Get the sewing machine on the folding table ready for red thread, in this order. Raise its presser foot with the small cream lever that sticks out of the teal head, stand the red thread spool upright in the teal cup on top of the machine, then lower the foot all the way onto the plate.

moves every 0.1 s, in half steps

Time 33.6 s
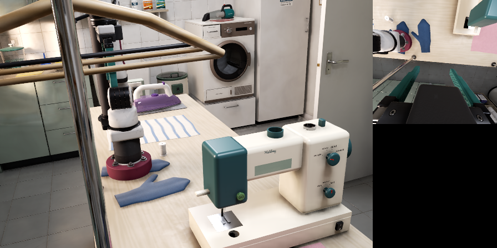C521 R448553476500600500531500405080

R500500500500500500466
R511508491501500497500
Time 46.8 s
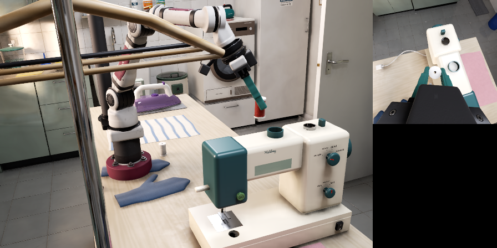C521 R547571465548588497494500400028

R522484425498524495500
R521498438498516496500
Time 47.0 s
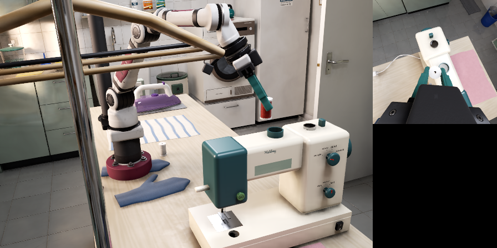C521 R549570457549587494486500401028

R519508450498510496500
R517510464
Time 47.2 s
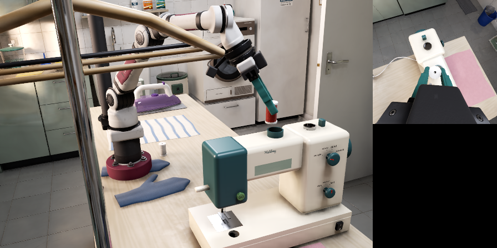C521 R551571453549587492483500401028

R512510477
R506506489
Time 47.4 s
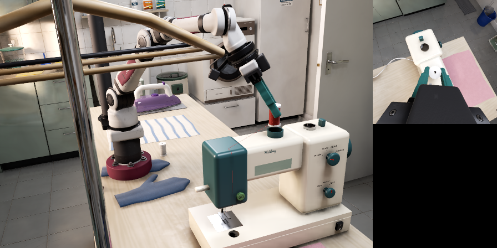C521 R552572451549587492483500401028

hold
hold
hold
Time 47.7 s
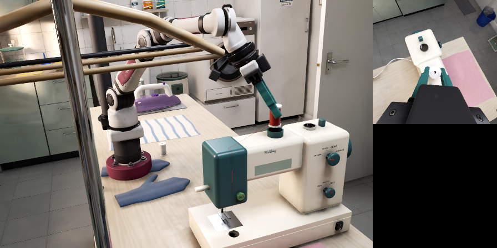C521 R552572451550586491483500401028

R501502497
R500506496
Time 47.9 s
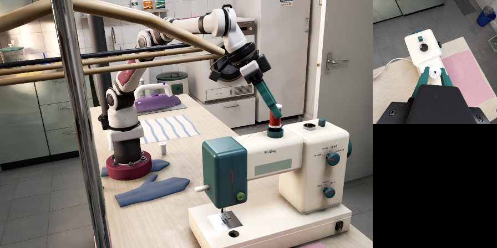C521 R552572450550586491483500401028

R500510496
R501510497
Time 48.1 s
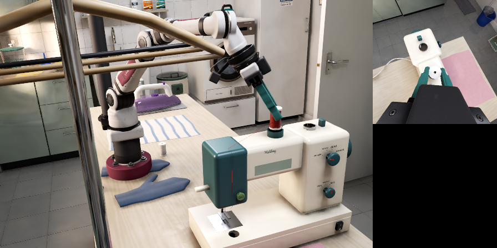C521 R552573450550586491483500401028

R500510500
R498510501
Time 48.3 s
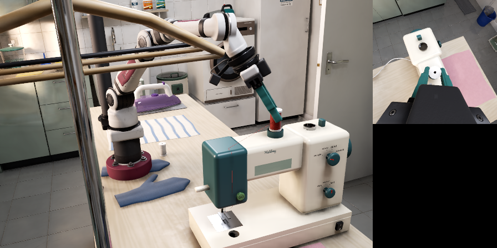C521 R552574450550586491483500401028

R500512500
R500512500
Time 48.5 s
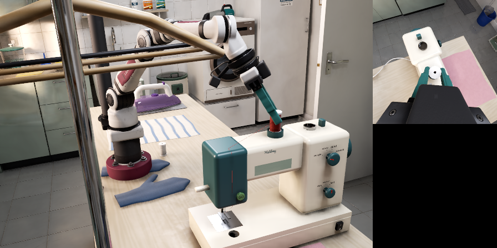C521 R552576450550586491483500401028

R500512500
R500510500
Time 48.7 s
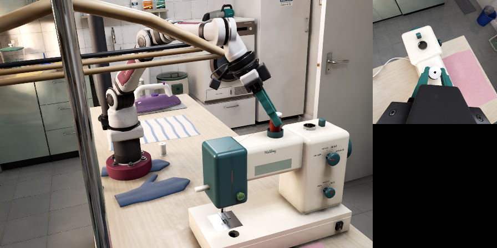C521 R552577450550586491483500401028

R500510500
hold
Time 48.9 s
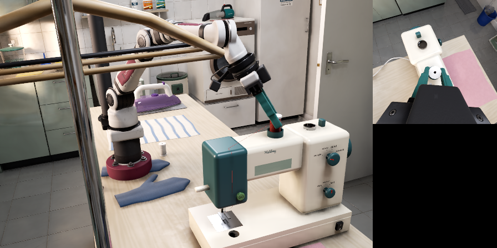C521 R552578450550586491483500401028

hold
R500502500501500502518
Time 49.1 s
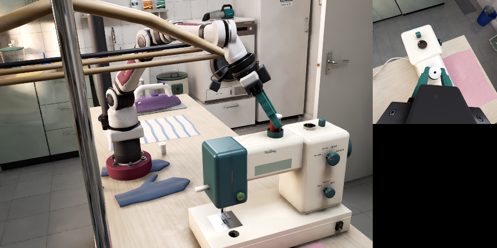C521 R552578450550586491483500401028

hold
R500500500500500500500
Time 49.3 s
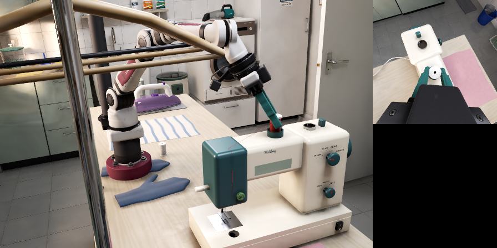C521 R552578450549587492483500401035

hold
R500500500
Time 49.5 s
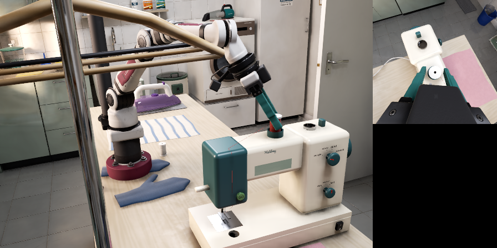C521 R552578450549587492483500401046

hold
R498494501
R486476502
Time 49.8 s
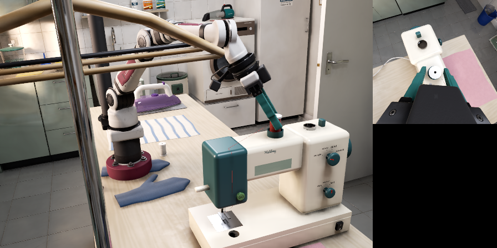C521 R552577450549587492483500401046

R472456501
R457444501500498500500
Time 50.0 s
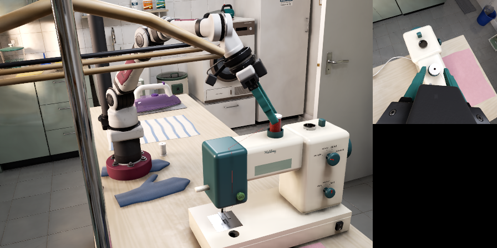C521 R549573450549586491483500401046

R442446497501494502500
R421466484502488504500
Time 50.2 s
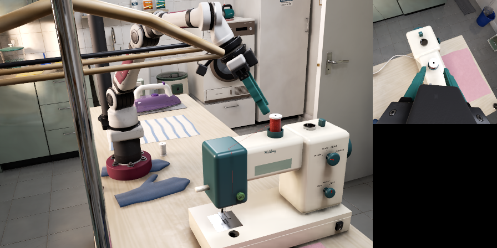C521 R543567450549587492485500401046

R405488474500482504500
R399506468500480504500
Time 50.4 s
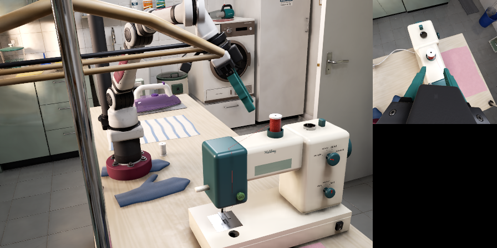C521 R532565447549587495491499400046

R400520467502478504500
R404534466502478504500
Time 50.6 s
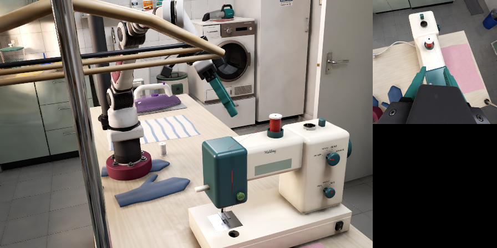C521 R521567443548587500500500400046

R410546463502480504500
R415556465501480502500
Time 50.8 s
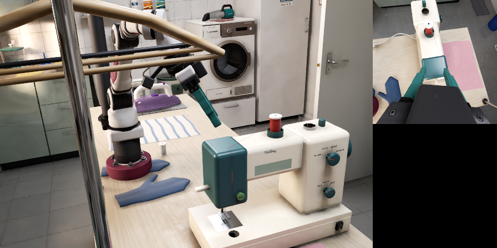C521 R511571439548588504507500400046

R423568468500478500500
R439580475500476500500
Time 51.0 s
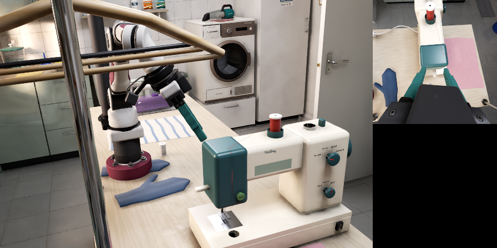C521 R503579436548587508516500401046

R456592480500478500500
R479596487499482498500
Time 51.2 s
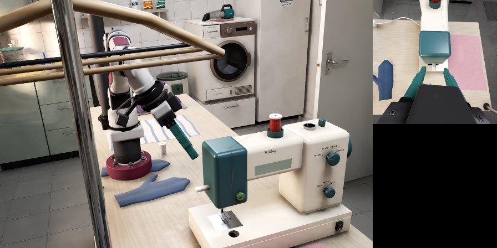C521 R498589433548587512524500403046

R496590495499486498500
R507568501500492500500
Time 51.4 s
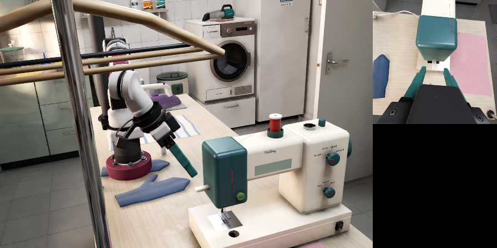C521 R497599433548586515530500405046

R513544505
R509520505
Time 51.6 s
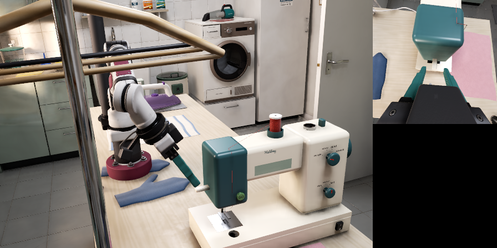C521 R499604433548587516531500405046

R503504501
hold
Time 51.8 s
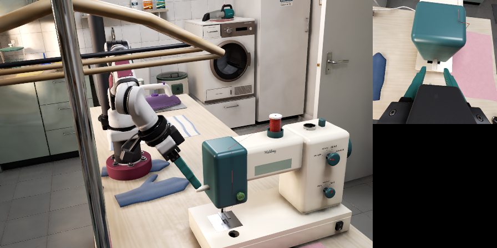C521 R499605433547587516531500405046

hold
R508514503
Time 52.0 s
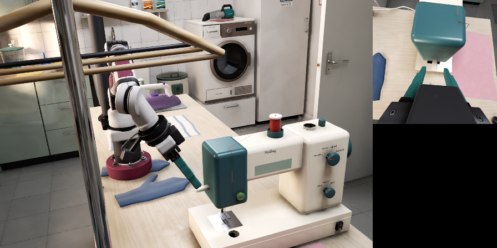C521 R499605433547587515531500405046

R513526505
R518532505
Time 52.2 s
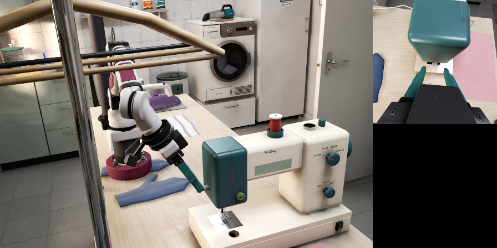C521 R501609434547587516531500405046

R518534505
R516530506
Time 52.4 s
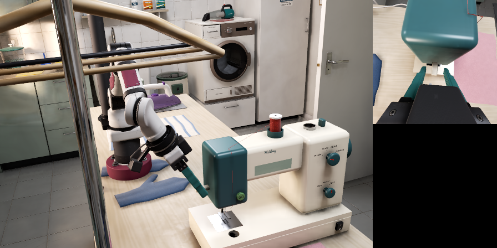C521 R503612435547587516531500405046

R511522506
R506512504
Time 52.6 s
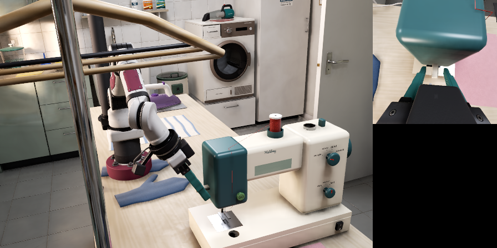C521 R504615435547587516531500405046

R502504499
hold
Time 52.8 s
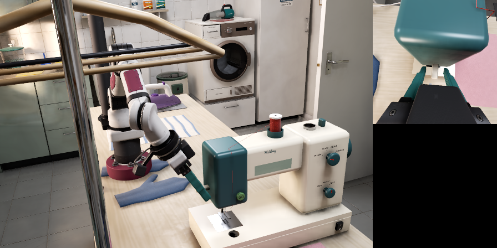C521 R504615435547587516531500405046

R500500500500500500460
R500498500500500500460
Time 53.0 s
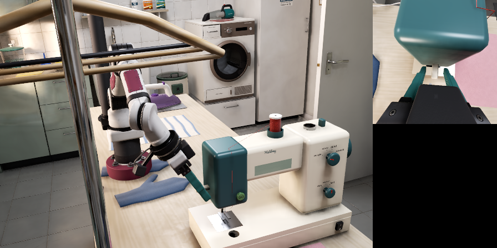C521 R504615435547587516531500405042

R500498500500500500460
R500500500500500500465
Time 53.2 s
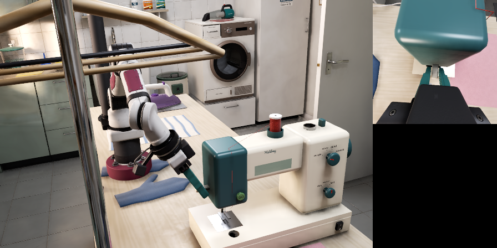C521 R504615435547587516531500405016

hold
hold
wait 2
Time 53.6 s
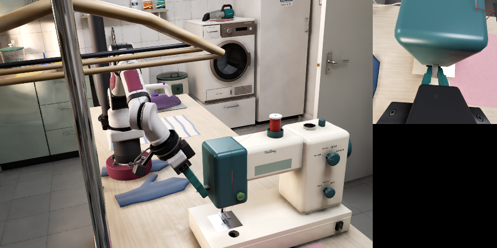C521 R504615435547587516531500405015

R500508500
R500514500
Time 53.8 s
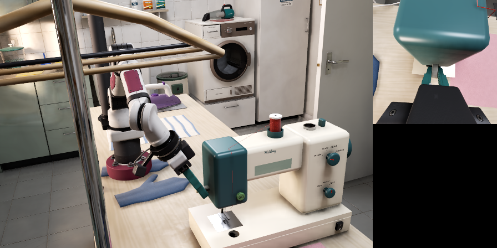C521 R504615435547587516531500405015

R500518500
R500516500
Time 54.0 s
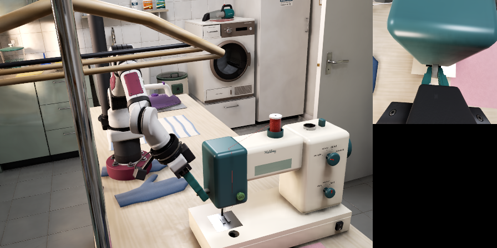C521 R504618435547587515531500405015

hold
R500502500
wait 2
R500502500500500500517
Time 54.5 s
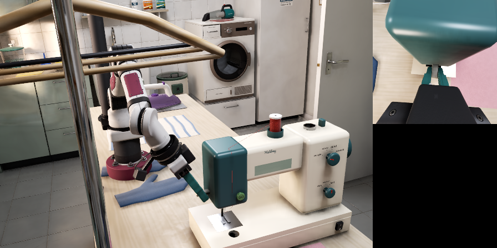C521 R504618435547587516531500405015

hold
hold
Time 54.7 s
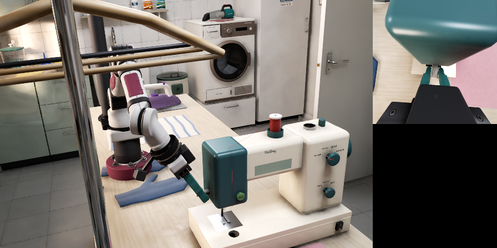C521 R504618435547587516531500405026

hold
hold
hold
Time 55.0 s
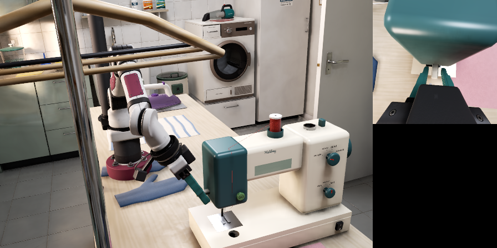C521 R504618435547587516531500405032

R495490498500500500540
R485472496500500500540
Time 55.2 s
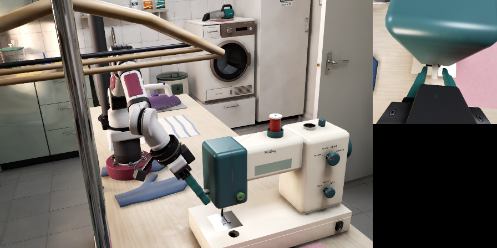C521 R504617435547587516531500405046

R474452492500500500534
R465436489
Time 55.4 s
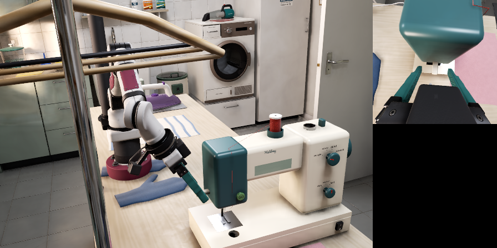C521 R501612434548587515531500405075

R461430486
R461430486
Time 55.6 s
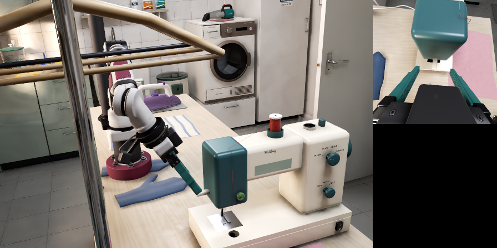C521 R497604433548587515531500405080

R467442490
R478458494
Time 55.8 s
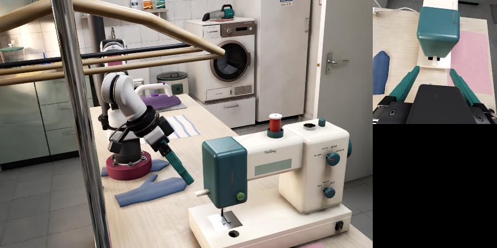C521 R493597432548587515531500405080

R487474495
hold
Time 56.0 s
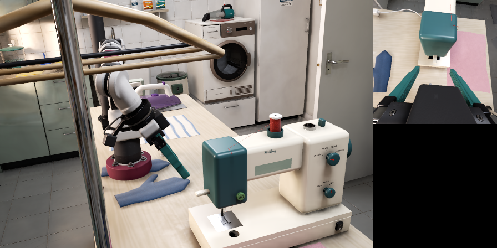C521 R491594431548587515531500405080

R498500501
hold
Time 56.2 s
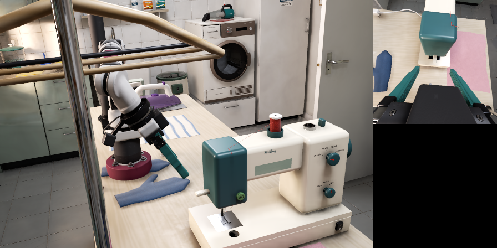C521 R491594431547587516531500405080

hold
hold
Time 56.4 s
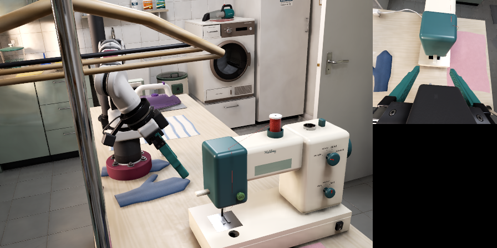C521 R491594431548587516531500405080

hold
hold
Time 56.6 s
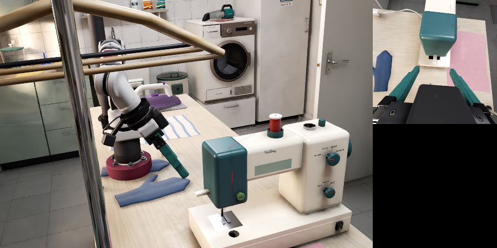C521 R491594431547587516531500405080

hold
hold
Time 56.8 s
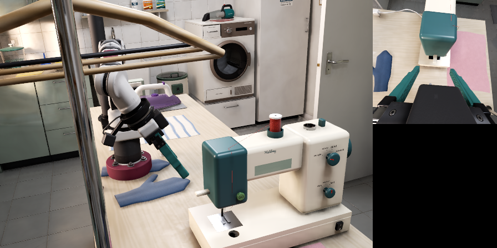C521 R491594431547587516531500405080

done
